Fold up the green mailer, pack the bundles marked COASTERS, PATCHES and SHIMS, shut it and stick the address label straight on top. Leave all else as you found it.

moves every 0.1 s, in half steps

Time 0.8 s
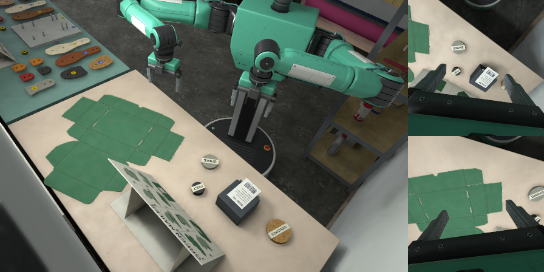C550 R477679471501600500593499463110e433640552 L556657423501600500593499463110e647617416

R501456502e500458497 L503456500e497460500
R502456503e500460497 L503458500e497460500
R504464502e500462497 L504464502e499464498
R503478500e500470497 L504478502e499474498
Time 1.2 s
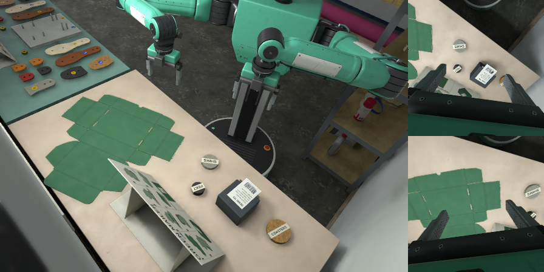C550 R477671471501600500593499463110e433631552 L556649423500600500593499462110e647608416

hold
hold
L501498502
hold
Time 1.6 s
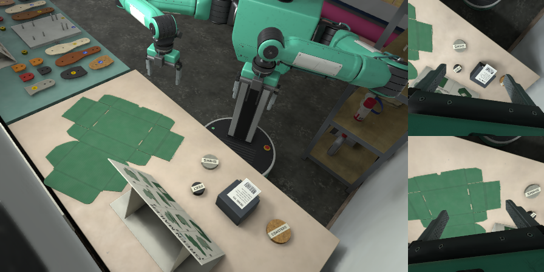C550 R477671470501600500593500463110e433629552 L556649423501600500593499463110e647607416

hold
R504496502 B501497499
B504490495
B509479490
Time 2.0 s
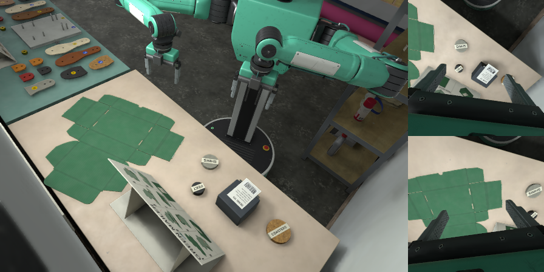C550 R475670471500600500593500462110e432629553 L554649423500600500592500462110e644607416

B514468486
B518458481
B521451477
B524445475
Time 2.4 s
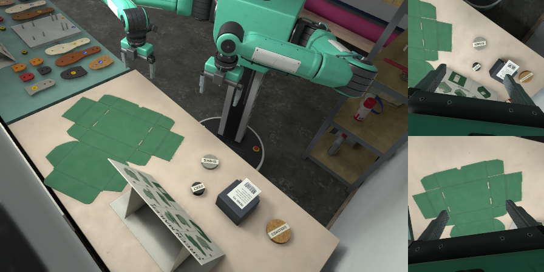C550 R452671478500600500590500457110e413629562 L528649425500600500590500457110e618607413

B525442474
B525440473
B524441473
B523445474
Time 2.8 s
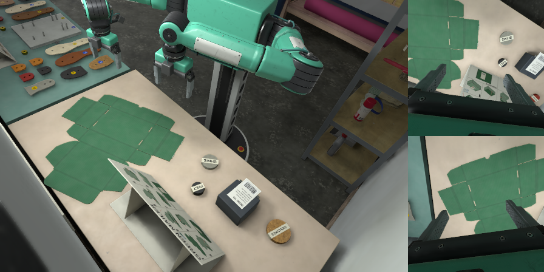C550 R414671491501600500586499449110e387629576 L485649432501600500586499449110e579607412

B521449476
B518457480
B515466484
B510477489
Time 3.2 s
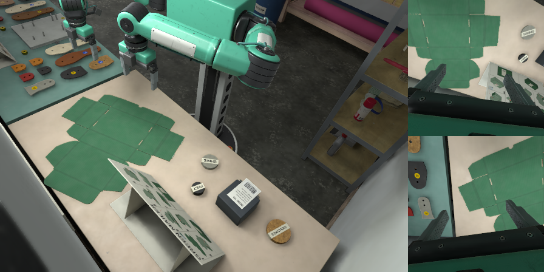C550 R392671502501600500583499444110e368629589 L459649439501600499583499444110e550607413

B505487494
hold
hold
hold
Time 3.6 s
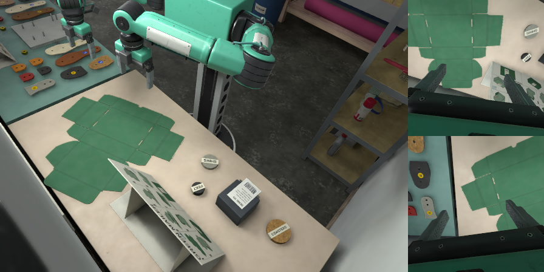C550 R391670503500600500583500444110e365629591 L458649439500600499583499444110e546607413

hold
hold
hold
hold
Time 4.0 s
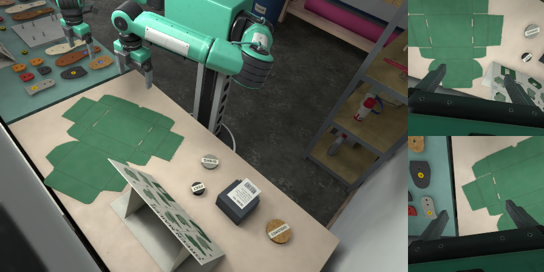C550 R390671503501600500583499444110e365629592 L457649439501600499583499444110e545607413

hold
hold
hold
L501500502
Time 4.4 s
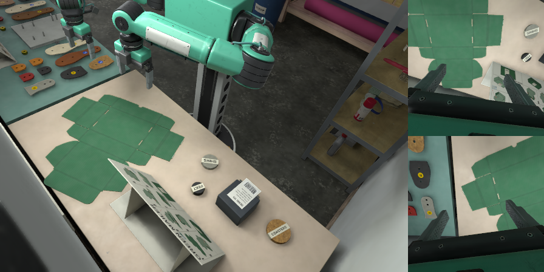C550 R390671503501600500583500444110e365629591 L457649439500600499583499444110e545607413

L499502506503500500500
L495506514507500502500e493504501
L488512524512500503500e493504501
L484516535519498505500e490508500
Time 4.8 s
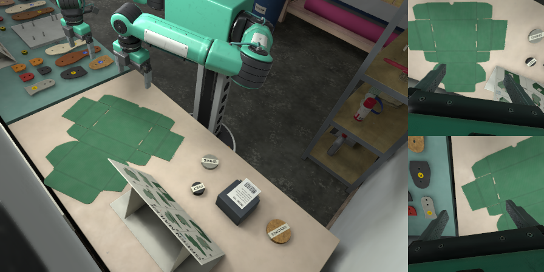C550 R390671503501600500583500444110e365629592 L455651443499600506583504444110e544607414

L477520546525496506500e487512500
L472522552528496506500e483514501
L466524560533494507500e478516502
L462522568539490508500e478516502
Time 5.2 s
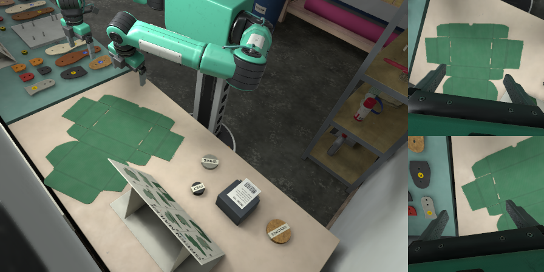C550 R390671503501600500583500444110e365629592 L448657455494596529584521450110e541610414

L455520576545486508500e476520501
L449514578547482509500e474522503
L442510576550476509500e474526503
L434506575552470508500e468528505
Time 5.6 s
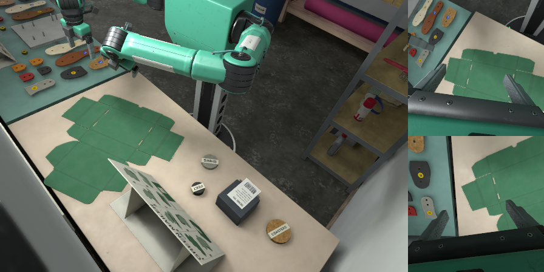C550 R390671503501600500583500444110e365629591 L437660470484582555588537470110e535614415

L425502566555464505500e468532505
L418500554555458502500e465532507
L410502540557450498500e468532507
L405508521556444497500e466534509
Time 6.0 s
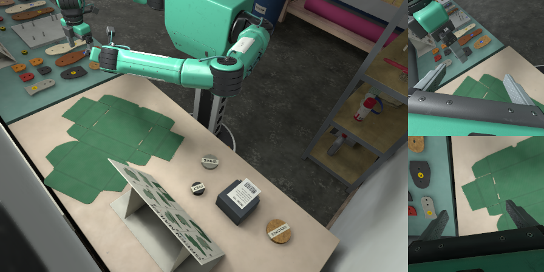C550 R390671503501600500583500444110e365629591 L416661482459550576589540522110e528619416

L399518500555438492500e465538510
L400534479550432486500e467540510
L402552460546426481500e463538514
L413574441543424477500e465542514
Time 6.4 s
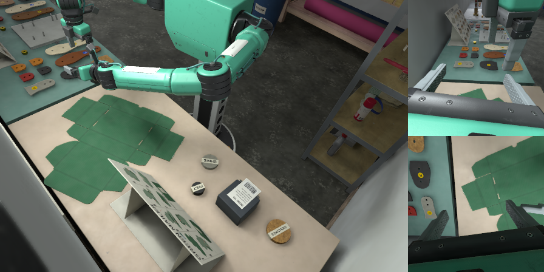C550 R390671503501600500583500444110e365629591 L394670477427531561567513573110e521626419

L426588428541420471500e468542515
L444586422544418465500
L462574423548416465500
L480570422551414465500e477528513
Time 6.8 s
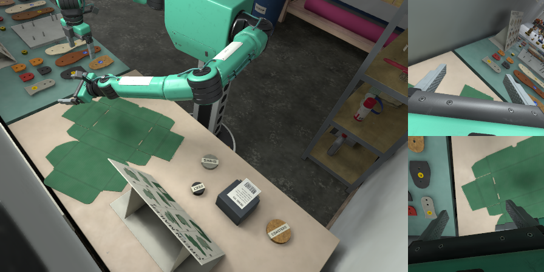C550 R390671503501600500583500444110e365629591 L382688461410538522512472595110e515634422

L500576429551414465500e481534512
L519586434550414463500e478530514
L538588442547414463500
L553584441553410464500
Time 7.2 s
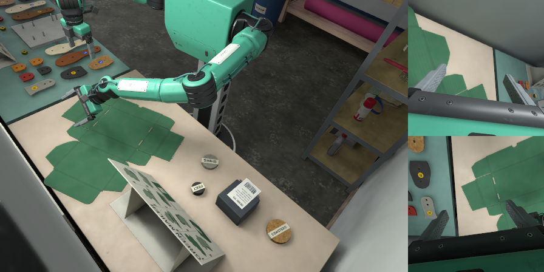C550 R390671503501600500583500444110e365629591 L387707446422561485446446564110e512640424

L561572442561406465500e487522510
L563556453562410469500e491512507
L567546473559414469500e497514505
L571542490557420468500e498518504
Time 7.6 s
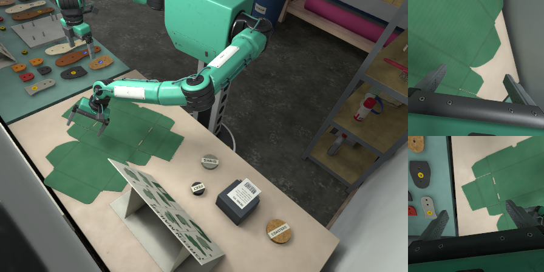C550 R390670503501600500583500444110e365629591 L400719438454586478414451490110e511644425

L571534506553426467500e497518505
L568528518548432467500e497516505
L563518529544440468500e492516506
L560510534541446468500e498514504
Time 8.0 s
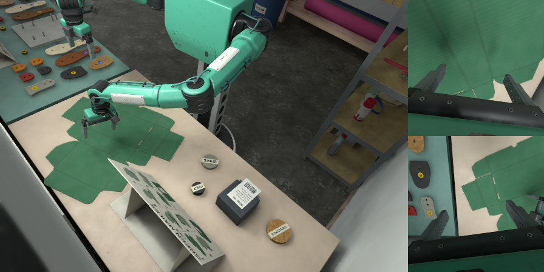C550 R390670503501600500583499444110e365629591 L412725441481598493422481440110e511647425

L551500536537454469500
L547494537532460470500
L541492536529466472500
L535488531526472475500e497508505
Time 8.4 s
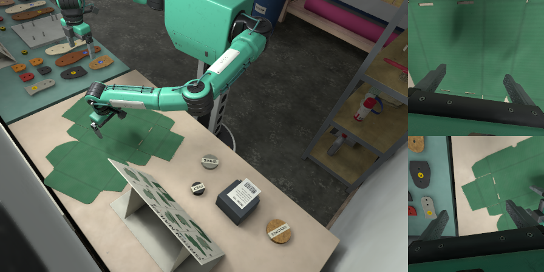C550 R390671503501600500583499444110e365629591 L423724449504598518447517417110e511651426

L529486528521476478500e494504505
L524486524516482482500e494506505
L518488519515486486500e497510505
L513490513510490490500e497508505
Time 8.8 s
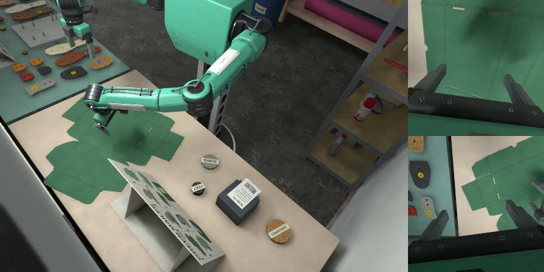C550 R390670503501600500583499444110e365629591 L427722454513594531462534414110e511651426

L509494508505494493500e494502505
L507496505
hold
hold
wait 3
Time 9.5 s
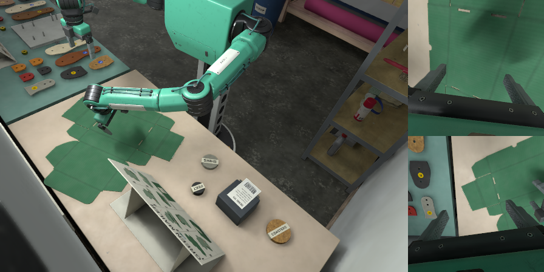C550 R390671503501600500583500444110e365629591 L428722455514593533463536414110e511651426

L506496501
hold
hold
hold
hold
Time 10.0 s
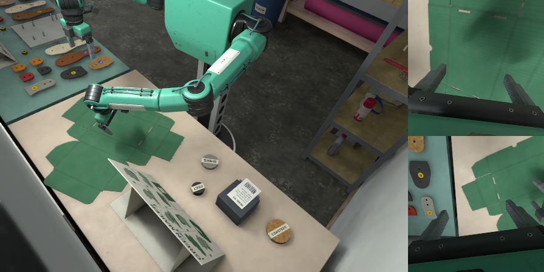C550 R390671503501600500583500444110e365629591 L428721455514593533463536414110e511651426

R507500499499500498500
R516504495498502494500
R528508491497504490500
R540510486495506484500e499500493
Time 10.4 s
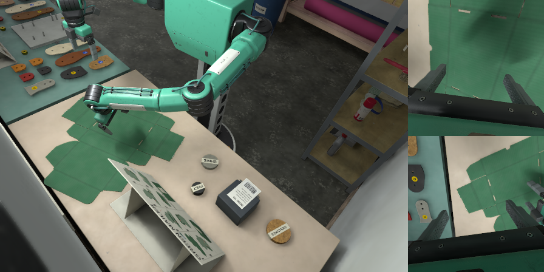C550 R394672501506600498581494442110e365629591 L428721455514593533463536414110e511651426

R552512482492506481500e499498493
R564514481492510473500e500502490
R574514478493512468500e498504491
R584512475492516463500e499508488
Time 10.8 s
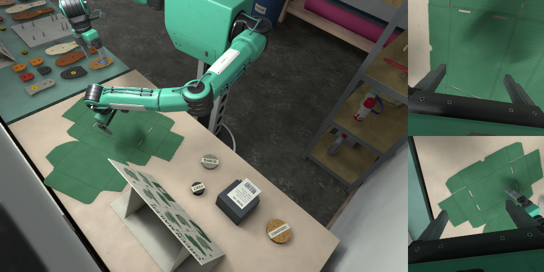C550 R406675497523597492575477438110e365629590 L428721455514593533463536414110e511651426

R592508471494522459500e497512490
R597502472496526452500e499510488
R600494472499528447500e499508488
R602488468503534442500e499508486
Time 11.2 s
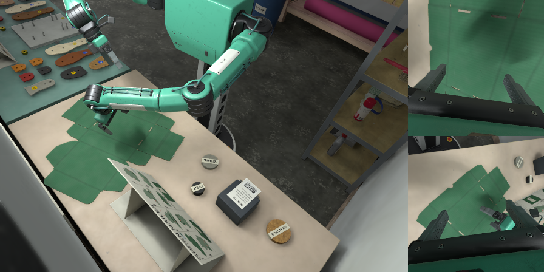C550 R428676490556581481546451426110e364631587 L428721455514593533463536414110e511651426

R597480465507540441500e499508486
R592474461512546437500e499514486
R582468459518550435500e499514486 Le495502504
R568468454524554433500e500510484
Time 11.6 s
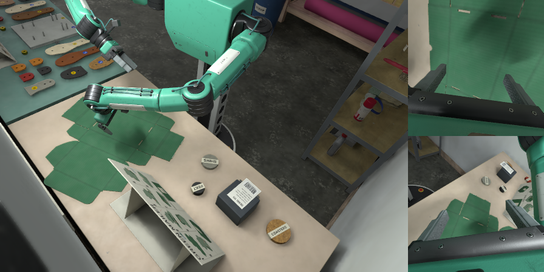C550 R446671480577552464493450414110e364633584 L428721455514593533463536414110e511651426

R550474451528556432500e499514486 Le497502502
R534480446534560433500e498516484
R515492445539564434500e499516483
R499506447545566434500e499514483
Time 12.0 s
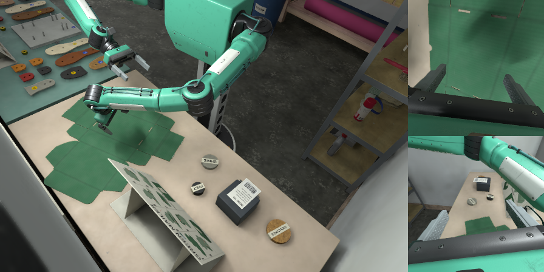C550 R452668469574526438438491422110e364635581 L428721455514593533463536414110e511651426

R489524450555566434500
R488542459567566430500
R493558472574566426500
R501568489577560432500
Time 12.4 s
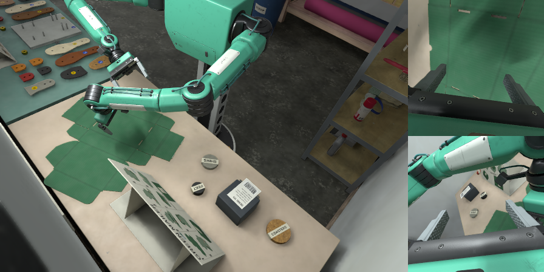C550 R449676461555526421423552464110e364637575 L428721455514593533463536414110e511651426

R502576503579558438500
R500580516576558445500
R493586526574560455500
R484588538573562463500
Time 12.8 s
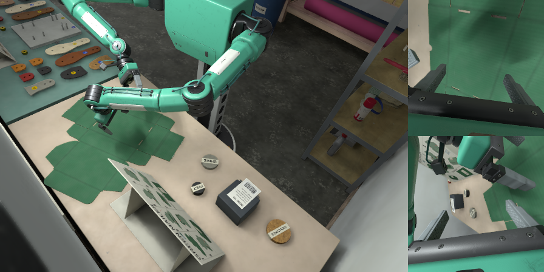C550 R448694464536552423453582534110e364637566 L428721455514593533463536414110e511651426

R478584550570562473500e503486462
R476576560566560481500e506480462 Le497498502
R476566567561556488500e506480465 Le497502502
R480558574558552493500e505484468 Le497504502
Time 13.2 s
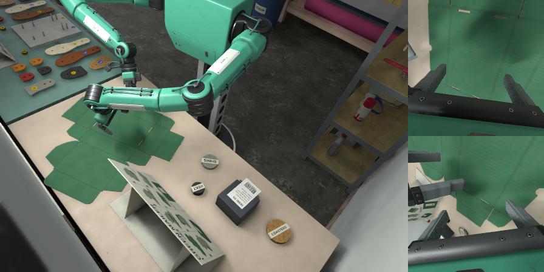C550 R443713478515584448499552585110e365634560 L428721455514593533463536414110e511651426

R482544575552548498500e507482469
R484534574547542501500
R486524570541536506500
R488518563533530507500e507488477
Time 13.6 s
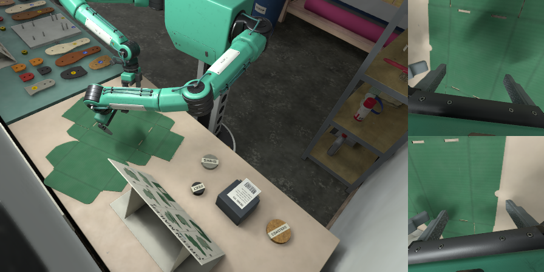C550 R439720492504596473524525594110e366632555 L428721455514593533463536414110e511651426

R491512553528524506500e507486479
R492506542522520506500e506492485
R496502531517514505500e503496490
R499500518511508504500e501498492
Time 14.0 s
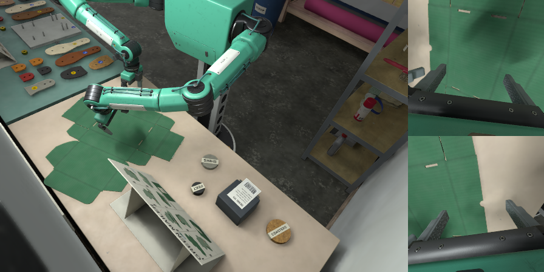C550 R437722502497600491539510592110e367630552 L428721455514593533463536414110e511651426

R501498507
hold
R503498500500500500500
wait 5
R504496502
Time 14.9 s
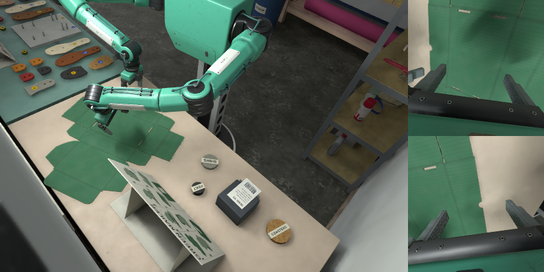C550 R437722502497600492539509592110e367630551 L428721455514593533463536414110e511651426

hold
R503498500
hold
R503510500500500500460 L500510500501500502460
R502544496500500500460 L497544500501500502460
